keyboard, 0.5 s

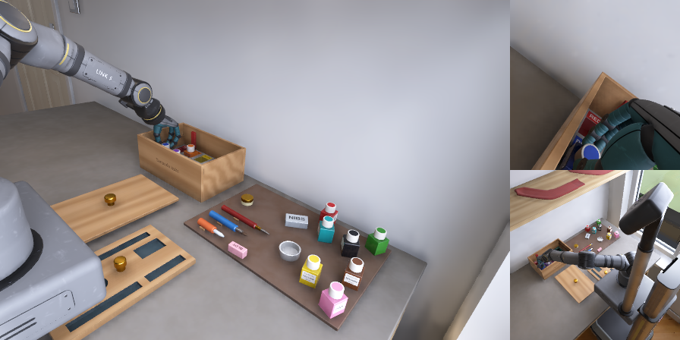R -240 401 899, -13 98 12, 69 0 73, 16, tips 14 24 104, 18 51 106, 3 54 105. Base. Camera 472, 4 46 89, 100 -9 0

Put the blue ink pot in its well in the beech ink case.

> f1 z6 thumb -3 -18 4 index 0 15 4 middle -1 8 2
